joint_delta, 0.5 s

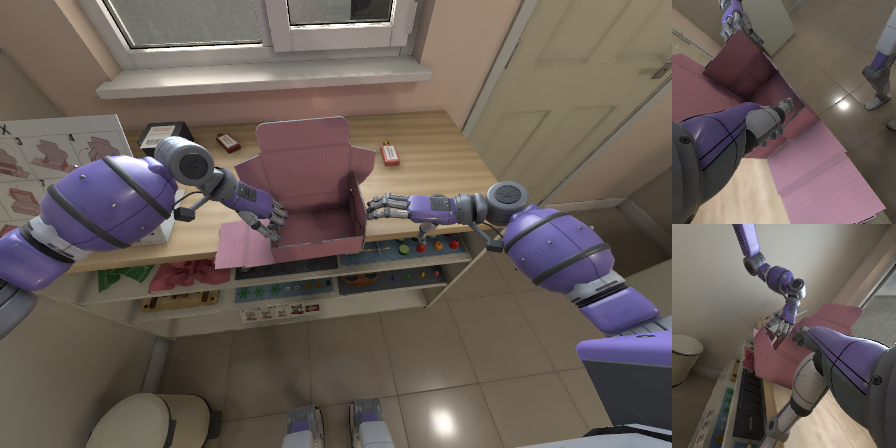R joints 25 46 -18 91 115 -65 -82, 412 -177 924, 13 52 -85, 19 82 53, 96, tips 15 -36 107, 22 129 107, 4 130 108, -13 130 105. L joints 65 44 -60 97 74 -72 -47, 460 149 921, 11 24 -96, -5 97 24, 0, tips 65 -95 79, 23 -80 105, 5 -86 112, -13 -80 107. Torso joints 506. Base. Head -6 54. Camera 110 -9 1391, 58 -6 -81, -10 -99 0

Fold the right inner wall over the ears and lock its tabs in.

R562457474480508457507500t500515512i500476517m500478517r500477516 L503487483475480485506500t500500500i504496503m497497502r498500502 T499 B500500500
